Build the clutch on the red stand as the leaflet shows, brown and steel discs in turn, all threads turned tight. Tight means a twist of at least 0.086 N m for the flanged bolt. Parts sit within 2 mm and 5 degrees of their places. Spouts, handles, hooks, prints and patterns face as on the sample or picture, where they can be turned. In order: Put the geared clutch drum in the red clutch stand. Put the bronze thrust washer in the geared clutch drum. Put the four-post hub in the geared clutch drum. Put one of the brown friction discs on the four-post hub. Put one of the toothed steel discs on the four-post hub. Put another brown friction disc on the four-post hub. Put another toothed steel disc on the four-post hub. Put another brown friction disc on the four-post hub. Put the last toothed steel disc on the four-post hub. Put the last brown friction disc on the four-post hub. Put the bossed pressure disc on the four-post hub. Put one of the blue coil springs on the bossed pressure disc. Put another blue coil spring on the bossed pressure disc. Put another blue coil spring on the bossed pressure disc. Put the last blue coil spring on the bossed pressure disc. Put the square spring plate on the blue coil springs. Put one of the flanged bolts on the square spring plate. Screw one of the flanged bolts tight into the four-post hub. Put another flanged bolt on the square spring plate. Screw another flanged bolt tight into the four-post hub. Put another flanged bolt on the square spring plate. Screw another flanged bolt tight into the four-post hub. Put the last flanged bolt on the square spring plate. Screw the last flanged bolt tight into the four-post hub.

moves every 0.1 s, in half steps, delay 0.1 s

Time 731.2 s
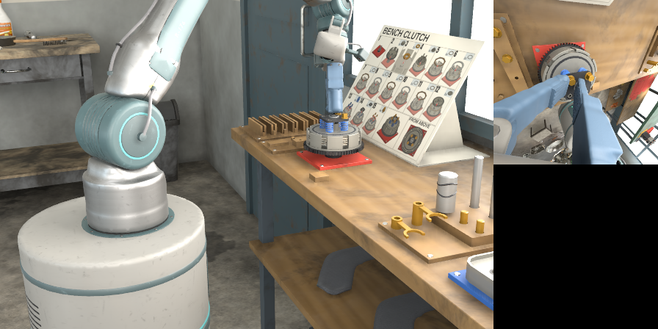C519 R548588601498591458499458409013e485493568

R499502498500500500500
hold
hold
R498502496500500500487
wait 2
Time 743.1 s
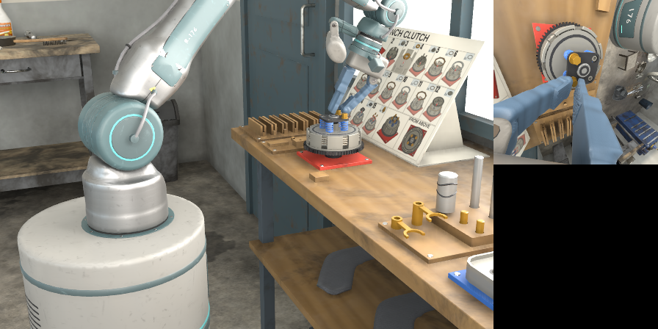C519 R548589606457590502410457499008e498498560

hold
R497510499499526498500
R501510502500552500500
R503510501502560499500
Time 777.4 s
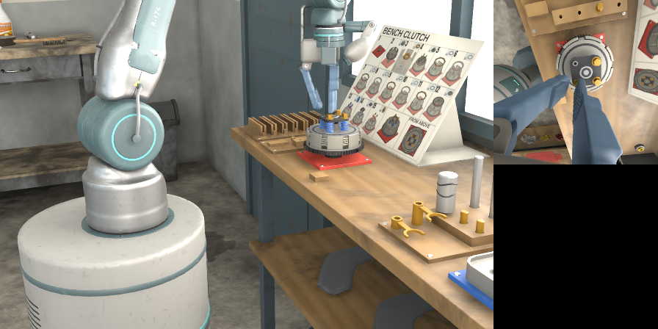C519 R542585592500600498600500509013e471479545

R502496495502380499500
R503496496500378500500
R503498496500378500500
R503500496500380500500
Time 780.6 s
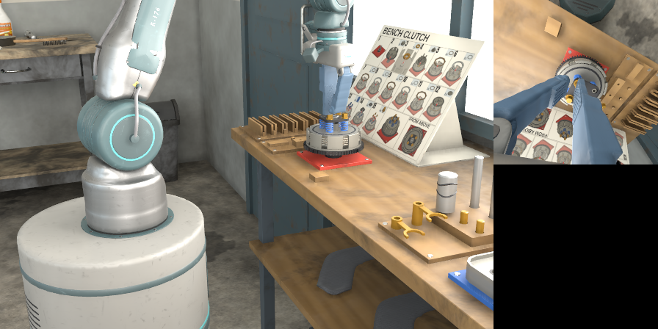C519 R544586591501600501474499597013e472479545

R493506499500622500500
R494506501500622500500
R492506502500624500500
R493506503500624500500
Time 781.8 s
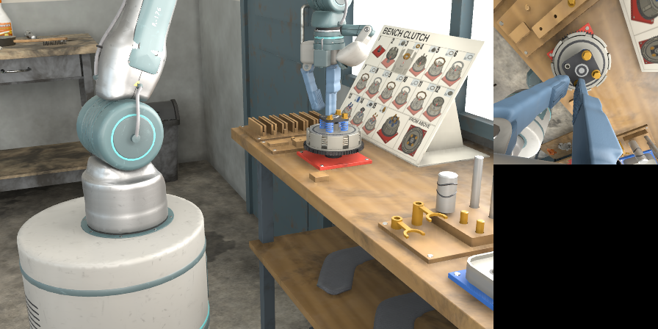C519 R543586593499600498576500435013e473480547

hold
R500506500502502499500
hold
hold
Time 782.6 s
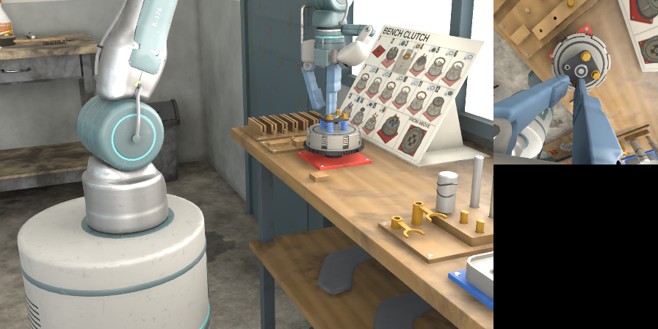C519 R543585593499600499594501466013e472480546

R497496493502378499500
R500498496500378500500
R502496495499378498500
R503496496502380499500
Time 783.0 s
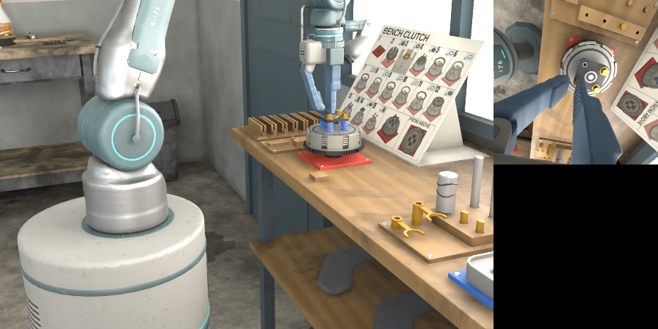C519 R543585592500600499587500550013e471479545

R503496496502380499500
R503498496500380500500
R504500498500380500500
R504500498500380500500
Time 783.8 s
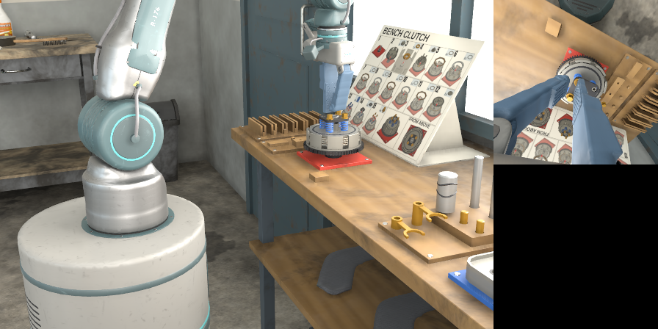C519 R545585591500600502437499578013e472479545

R499496503500380500500
R499498503500378500500
R497498504500378500500
R497498504500380500500
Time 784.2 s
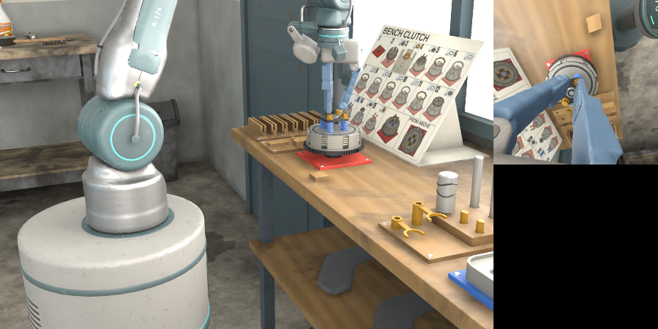C519 R545585592499600502400499503013e473480546

R495498503501380502500
R495500503501380502500
R496506502502380499500
R496510502502396499500
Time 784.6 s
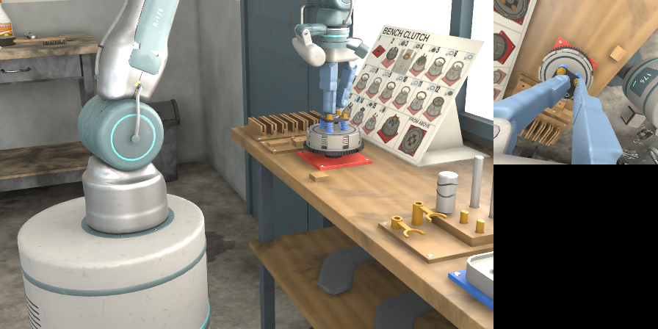C519 R544585593497600501432499427013e473480546

R497508499500474500500
R499506498500562500500
R503506496500612500500
R502506495500622500500
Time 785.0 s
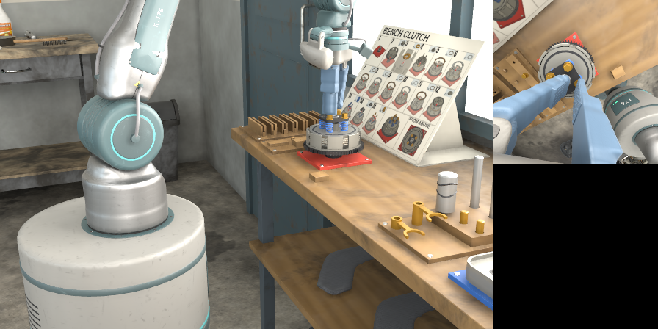C519 R544586593498600501434499425013e474480546

R500506496498624501500
R499506494500624500500
R499506494500624500500
R497506495500624500500
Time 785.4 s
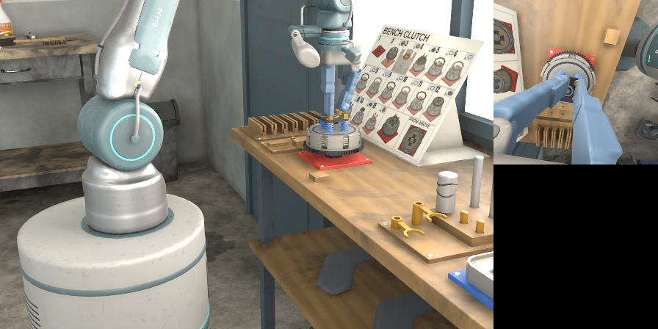C519 R545586592499600502400499502013e473480546

R497506495500624500500
R496506495500624500500
R494506496500622500500
R494506496500622500500
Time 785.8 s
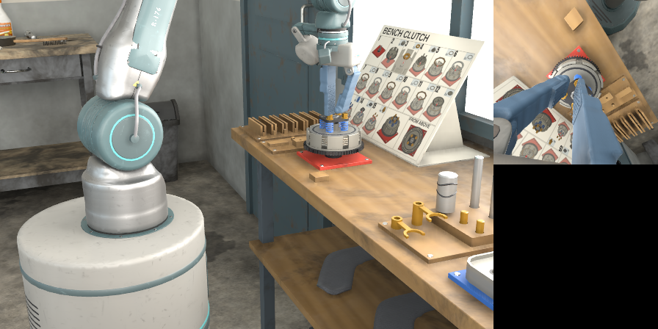C519 R545586591500600502436499577013e472479545

R493506499500624500500
R493506499500624500500
R494506501500624500500
R492504502500624500500
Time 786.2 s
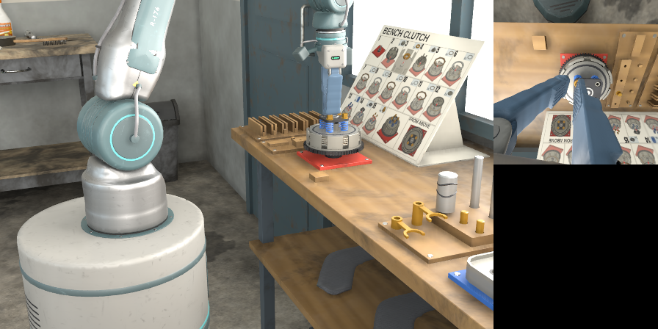C519 R544586591501600501517499599013e471479545

R493506503500624500500
R495506503500624500500
R495506504500624500500
R495506504500624500500
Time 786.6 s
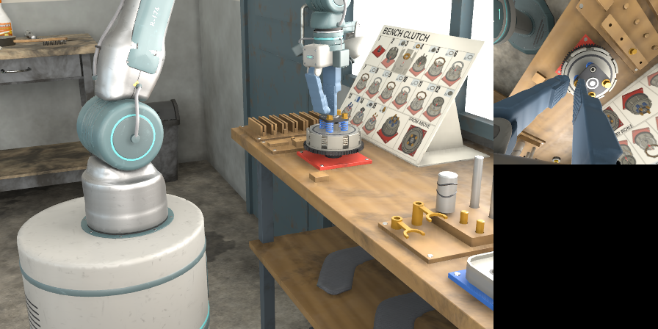C519 R543586591501600499586499551013e471479546

R498506505500624500500
R500506504500624500500
R500506504500622500500
R502506504500614500500
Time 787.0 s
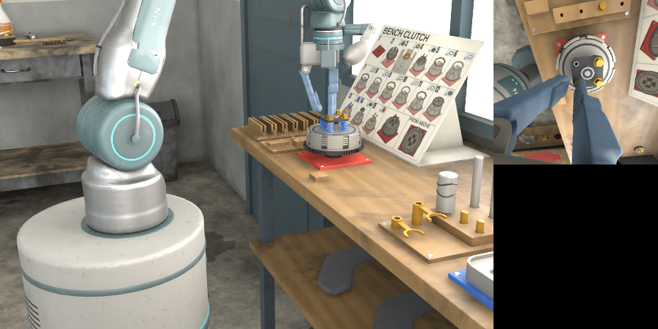C519 R542586592500600498595500468013e472480546

R501506502500576500500
hold
R500506500502508499500
hold
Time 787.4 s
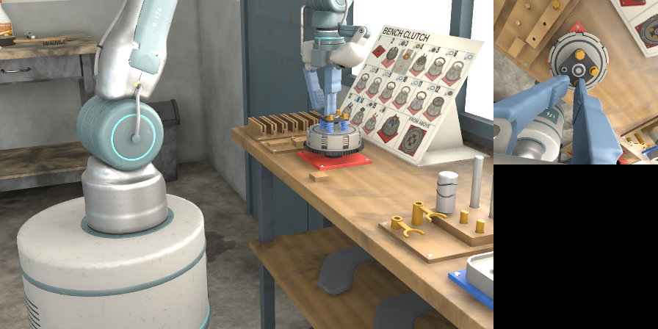C519 R543586593499600498573500431013e473480547

hold
R499496498501454502500
R498490496501408502500
R497488493500386500500
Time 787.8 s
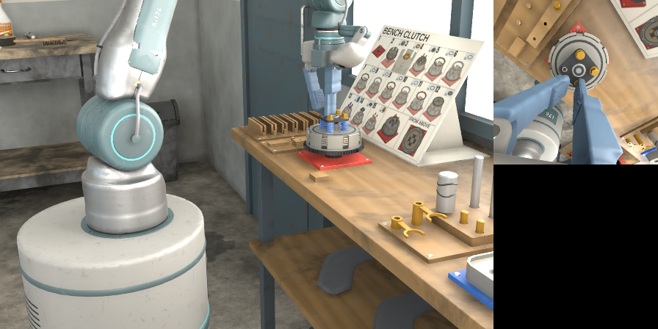C519 R543586593499600499585500447013e472480546

R494492492499384498500
R497496493500384500500
R500496496500384500500
R502496495502384499500
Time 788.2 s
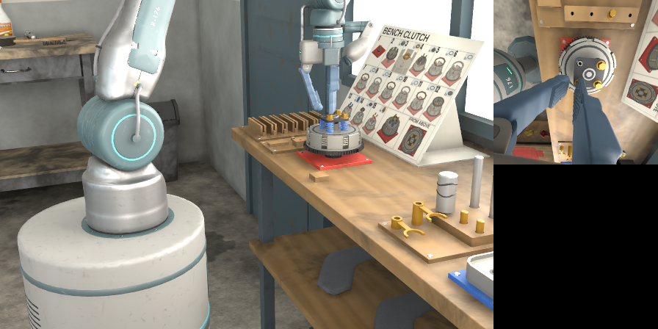C519 R542585592500600498596500526013e471479545

R500496496502382499500
R502498495500382500500
R503500496500384500500
R504500498500384500500
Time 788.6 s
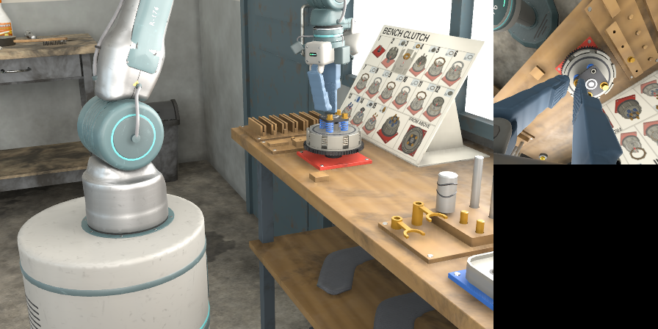C519 R543585591501600500545499589013e470479545

R504498498500384500500
R504498500500382500500
R503498501500382500500
R501498502500384500500
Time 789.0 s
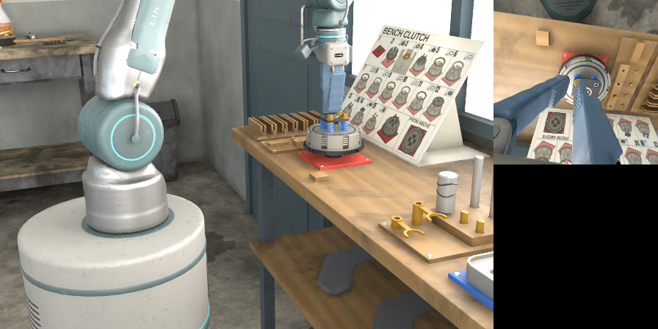C519 R544585591501600501464499593013e471479545

R501496502500384500500
R502498504500384500500
R500498504500384500500
R499498503500384500500
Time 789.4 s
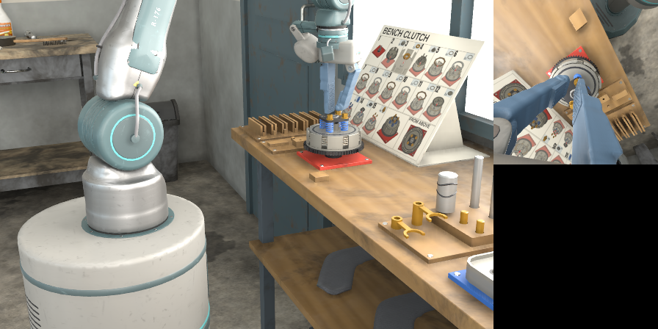C519 R545585592500600502407499537013e472480545

R496498502500384500500
R496498502501384502500
R495498503501382502500
R496498502500382500500
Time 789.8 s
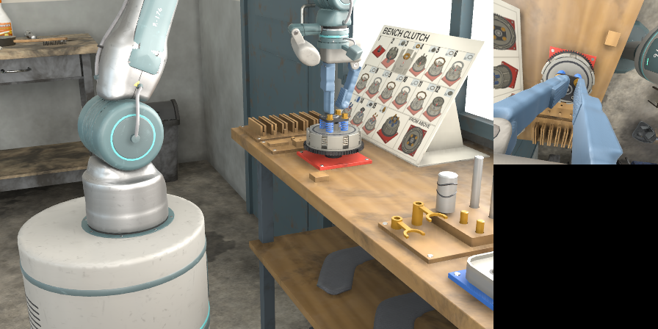C519 R545585593498600501410498456013e473480546

R495498503502384499500
R495498503502384499500
R496498500499384498500
R495504498499384498500
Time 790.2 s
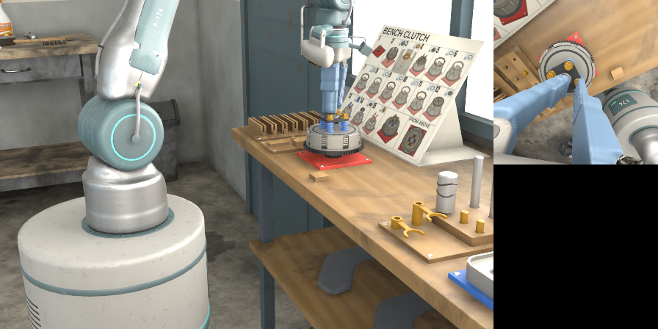C519 R544585594497600500472500404013e473480546

R495510498500400500500
R497510499500476500500
R502506499500562500500
R504506498500610500500
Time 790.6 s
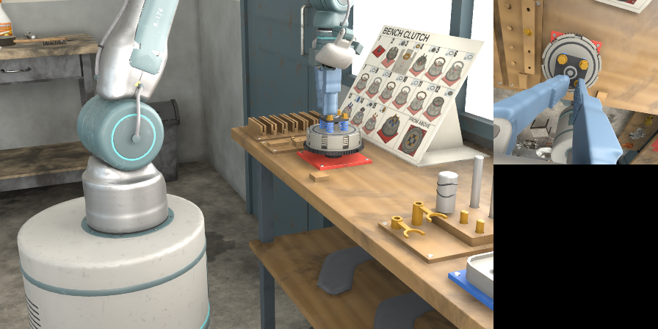C519 R543586593498600499513499401013e473480547

R504506498501622502500
R503506496500624500500
R502506495500622500500
R500506496500622500500
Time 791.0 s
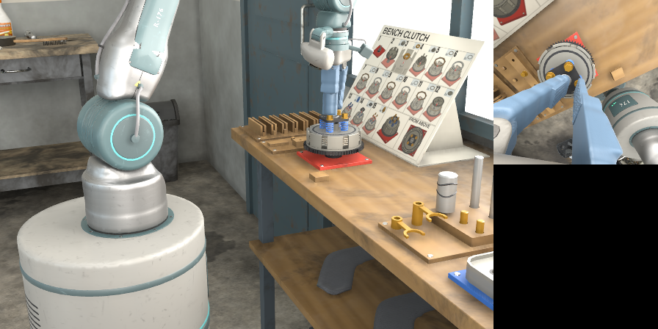C519 R544586593498600500435499424013e474480547

R500506496500622500500
R500506496500622500500
R500506496500622500500
R497506495500622500500
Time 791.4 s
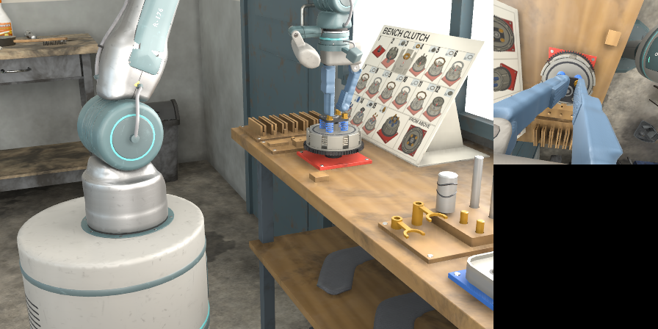C519 R545586592499600502400499498013e473480546

R497506495499622498500
R496506495499622498500
R496506495500624500500
R494506496502624499500
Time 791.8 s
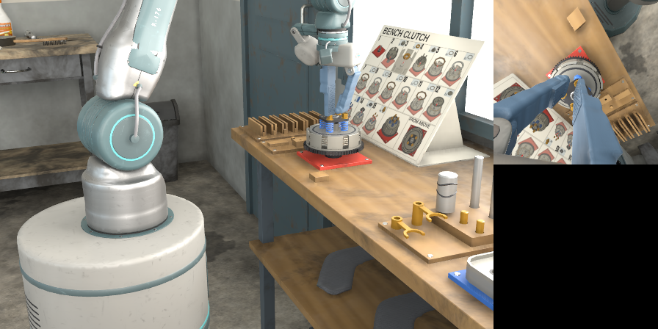C519 R545586591500600501433499574013e472480545

R493506499500622500500
R491506500500622500500
R492506502500614500500
R492506502502576499500
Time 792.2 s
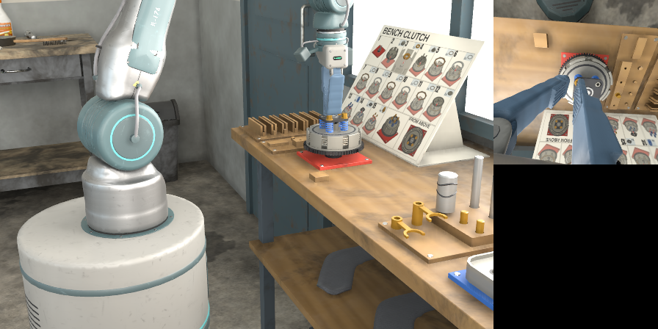C519 R544586591501600500512499599013e471479545

hold
R496506502500508500500
hold
hold
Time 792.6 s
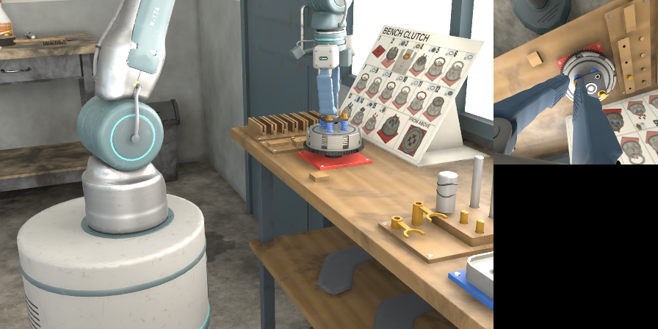C519 R544586591502600500534499594013e471479545

R496496500
R496488502504500500500
R501488506523500493500
R507492510544500486500
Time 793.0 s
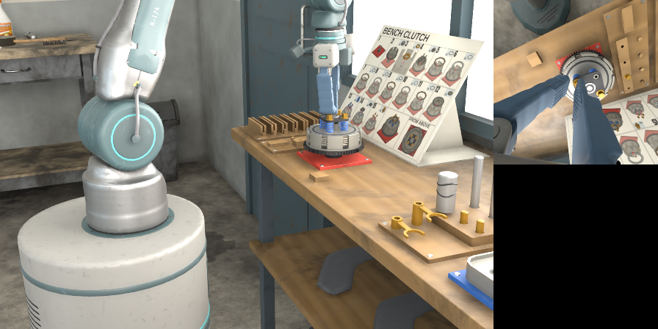C519 R544585592503600506533493594013e469478543

R511496510558500481500
R513498509555502480500
R511498504536502487500
hold
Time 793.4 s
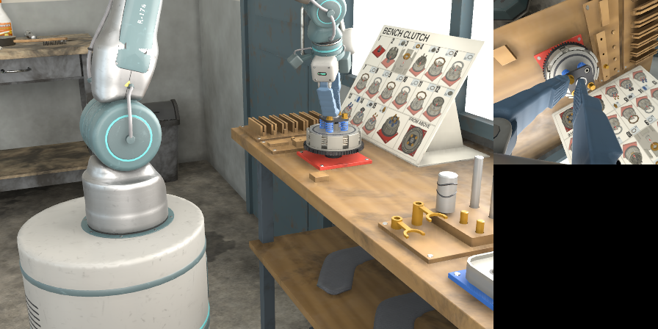C519 R546585594515591539531458585013e464475535

hold
hold
R496500502499476498500
R495502503499454498500
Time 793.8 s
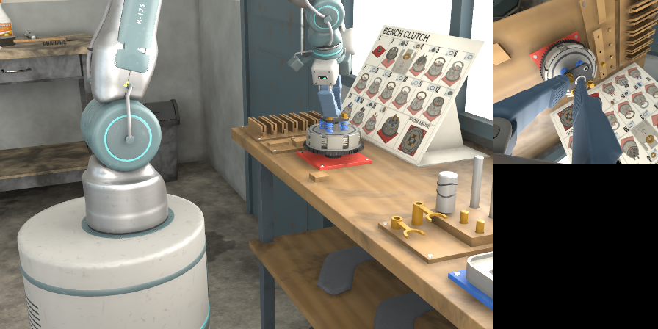C519 R546585594513590541526457587013e464476535

R497508504499452498500
R497510504499462498500
R496514502500478500500
R497512499
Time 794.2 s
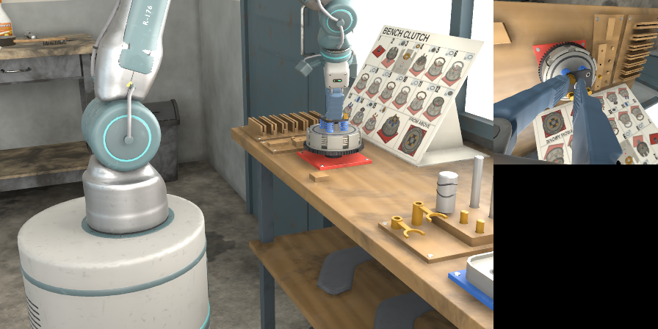C519 R546588595503590543501457590013e470478537

R496508497
hold
hold
hold
R497500499500500500487
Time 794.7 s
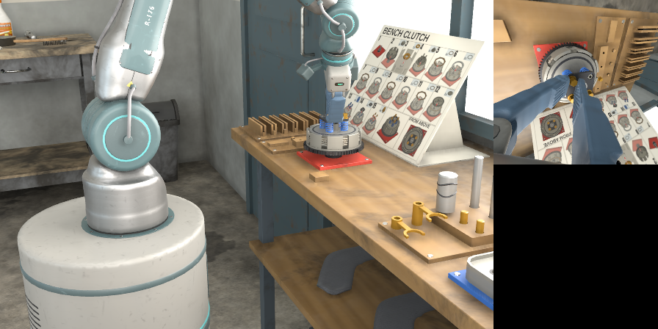C519 R546588595502590543500457590013e471478537

hold
hold
hold
hold
hold
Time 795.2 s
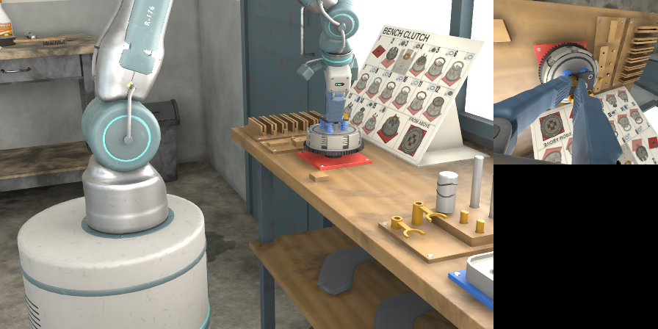C519 R546589595502590543500457590008e471478537

hold
hold
R499506498500526500500
R500512496500552500500
R500512496499568498500
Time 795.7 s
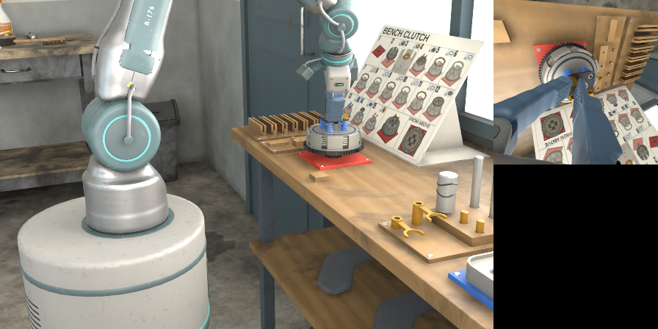C519 R546589594507590543510456589008e468477536

R500512496498574501500
R500512496498572501500
R497512495499570503500
R497512495501566502500
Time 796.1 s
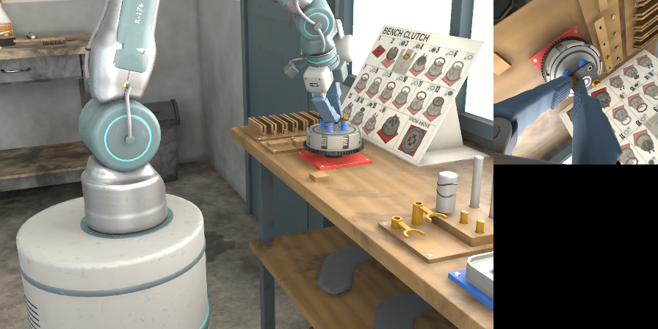C519 R547589593527590534551456574008e461475536

R496512497501562502500
R496512497501558502500
R496510497501556502500
R496510497501554502500
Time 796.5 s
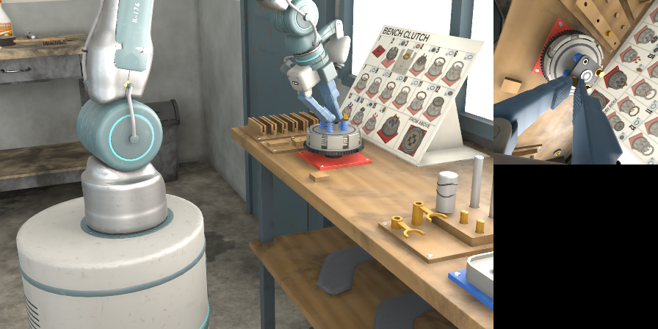C519 R547589591539590520577456546008e458474537

R497510499501536502500
R498510501501518502500
hold
R499510503
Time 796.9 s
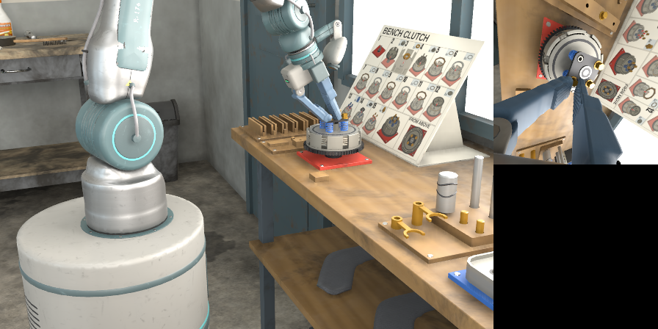C519 R547589591542590513585456529008e458475538

hold
R496510502498516501500
R496510502499530503500
R496510500501536502500
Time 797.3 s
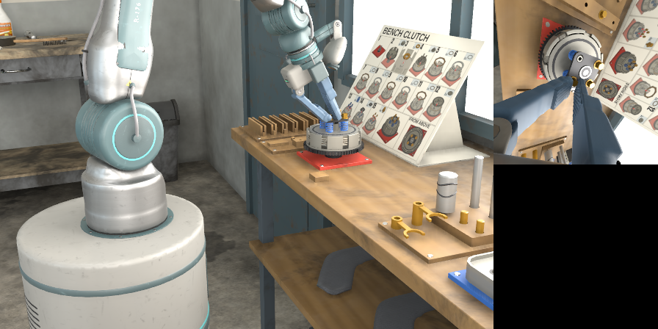C519 R546589590543590510587456524008e458475539

R498510501501534502500
R498510501500522500500
hold
hold
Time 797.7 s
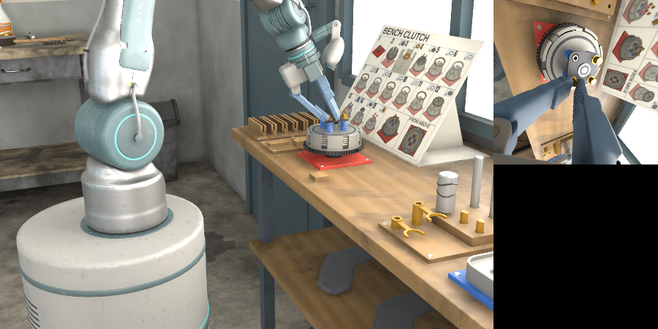C519 R546589590544590503589456508007e459475540

R498510501499518503500
R498510501501534502500
R497510499501538502500
R498510501501532502500
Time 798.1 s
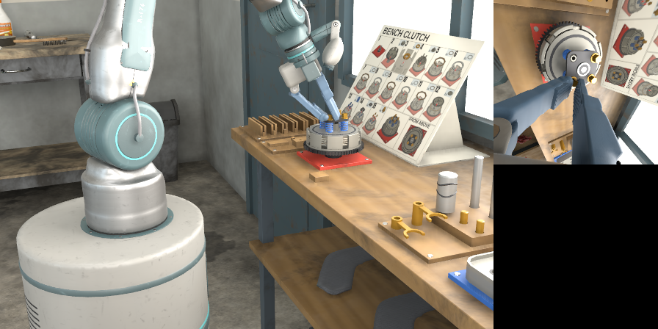C519 R546589590543590497590457496008e460476542

R498512501500520500500
R498512501500510500500
hold
R500512500499502503500
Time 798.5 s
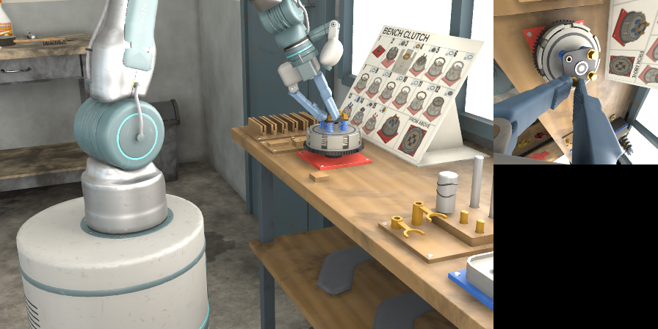C519 R545589590543590492589456485008e460476543

hold
R500510500499500503510
R501508502499500503505
R501506502
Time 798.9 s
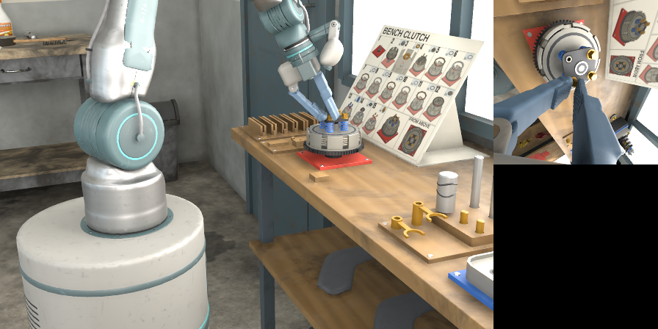C519 R545589590543590492589457485008e460476543

R498504501
R497500499500502500500
R497494499
R498486501500500500500
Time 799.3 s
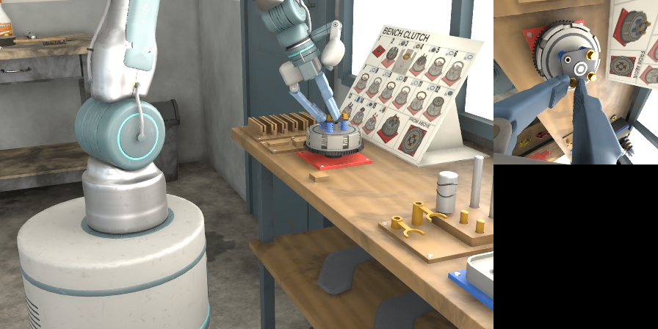C519 R546589590542590492589457485013e461476543

R499474503500494500500
R499464507500484500500
R501464521500458500500
R504472536499432503500
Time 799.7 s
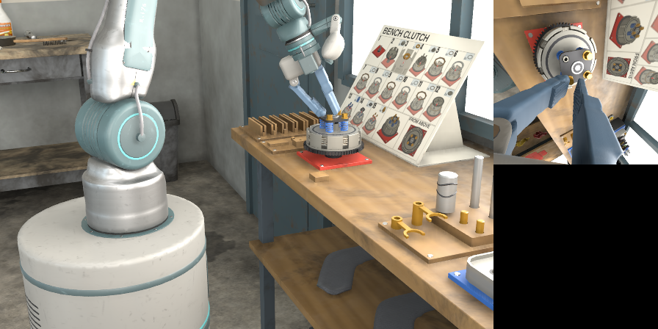C519 R546584591542591495590458493013e458475540

R504482540499420503500
R503488539499420503500
R501492535501422502500
R500494533501422502500
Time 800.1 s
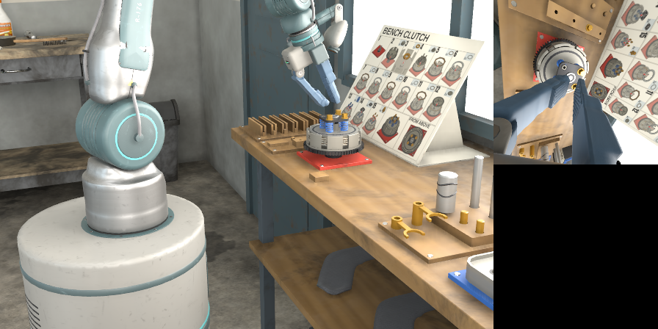C519 R547581600537591517582460541013e458475538

R499496531499420503500
R498500532499418503500
R498502532499414503500
R495502531499408503500
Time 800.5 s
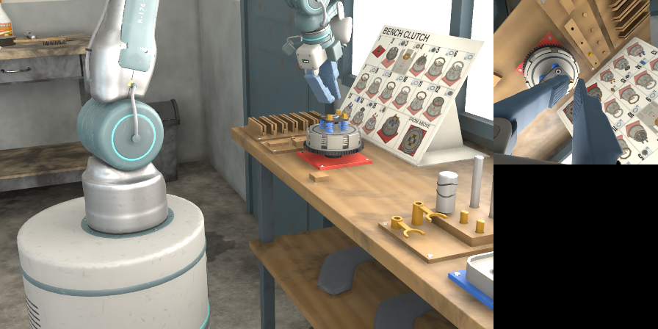C519 R547581607521592533548461579013e465476540

R494504529499404503500
R495506527499404503500
R495508527501402502500
R494508525501402502500
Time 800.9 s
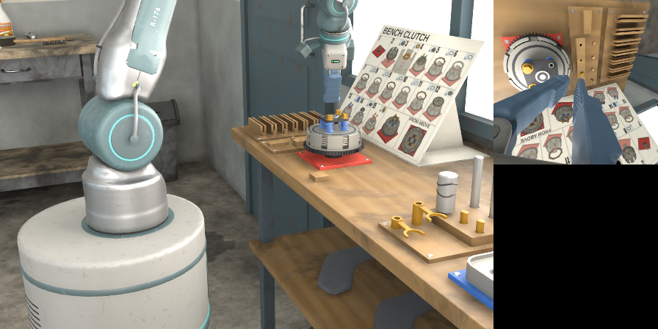C519 R546582613494593537488462592013e477482547

R495512522500404500500
R497512521500404500500
R496514520500404500500
R498516519500404500500
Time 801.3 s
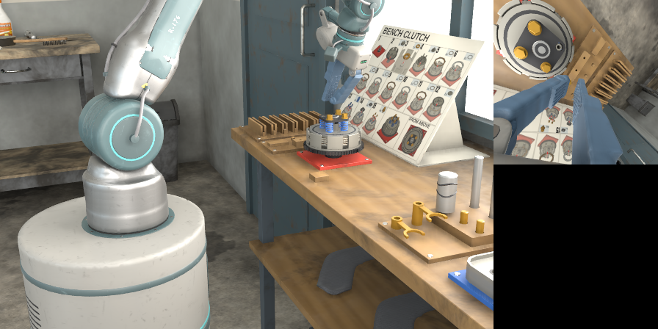C519 R546584618472592525432462563013e490491557

R499516516500404500500
R499518516502404499500
R501520515502404499500
R502522514502404499500
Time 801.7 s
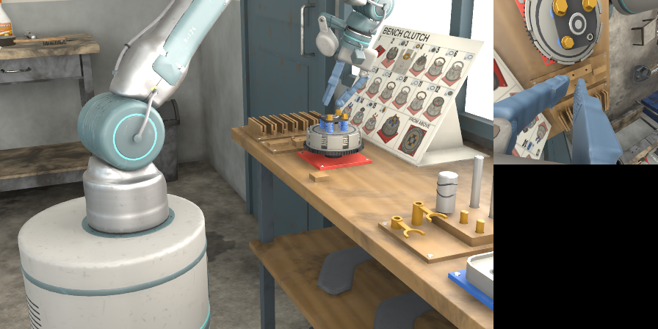C519 R546588621462593502408462505013e497502568

R502524514502404499500
R503528512502404499500
R505532511504404498500
R507536510504404498500
